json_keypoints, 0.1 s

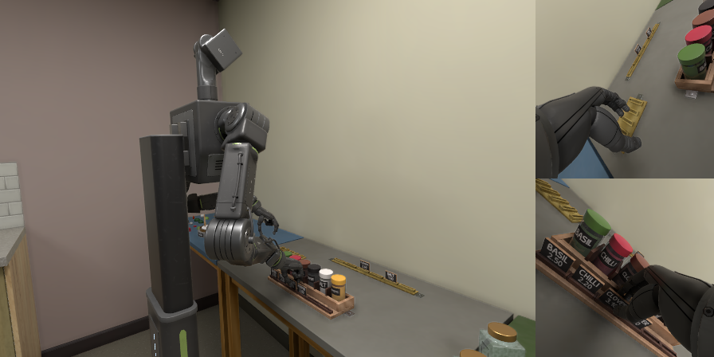R 278 -130 865, 21 0 -98, 98 -1 21, 12, tips 12 27 105, 20 52 106, 5 52 105, -8 34 55, -18 32 50. L 372 167 957, 0 0 -100, -87 50 0, 45, tips 13 -10 105, 20 -68 105, 6 -68 106, -9 -34 55, -18 -33 50. Base. Camera -328 -899 1341, 55 83 -11, 83 -56 -3
{"right": {"points": [253.4, -129.5, 982.4, 262.2, -129.7, 861.7, 293.7, -130.1, 868.3], "thumb": [12.4, 27.0, 104.6], "index": [19.9, 51.8, 105.6], "middle": [5.0, 52.0, 105.0], "ring": [-7.9, 33.7, 55.2], "little": [-17.6, 32.4, 50.2]}, "left": {"points": [371.6, 167.4, 1076.8, 343.9, 183.7, 956.7, 400.3, 151.1, 956.9], "thumb": [12.7, -10.4, 104.6], "index": [20.5, -67.7, 105.3], "middle": [5.6, -68.5, 105.5], "ring": [-8.7, -33.7, 55.5], "little": [-18.0, -32.9, 50.0]}, "base": [0.0, 0.0, 0.000]}

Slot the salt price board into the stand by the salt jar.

{"right": {"points": [253.2, -130.6, 1014.2, 260.3, -130.8, 893.1, 295.2, -131.2, 900.4], "thumb": [12.4, 25.2, 104.6], "index": [19.9, 53.5, 105.6], "middle": [5.0, 53.6, 105.0], "ring": [-7.9, 33.7, 55.4], "little": [-17.3, 32.1, 50.6]}, "left": {"points": [371.7, 167.4, 1076.9, 343.8, 183.6, 956.7, 400.3, 150.9, 957.0], "thumb": [12.6, -10.1, 104.6], "index": [20.4, -67.0, 105.4], "ring": [-8.8, -33.8, 55.6], "little": [-17.7, -32.4, 49.7]}, "base": [0.1, -0.2, 0.000]}
